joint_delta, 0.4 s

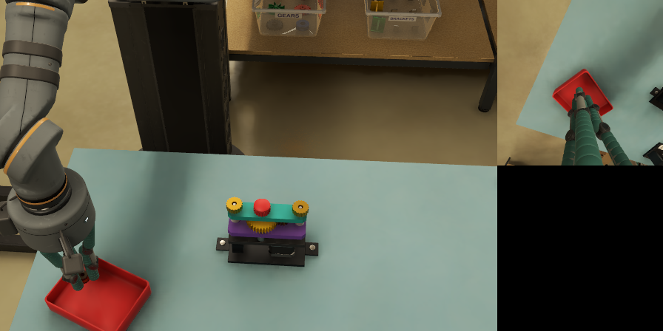R joints -6 7 63 60 -19 68 87, 700 13 51, -1 0 -100, -96 28 1, 15. Torso joints 817. Base. Camera 1155 320 857, -65 -7 -76, -8 100 -2

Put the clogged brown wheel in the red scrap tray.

R495504536499515455515495 B500500500
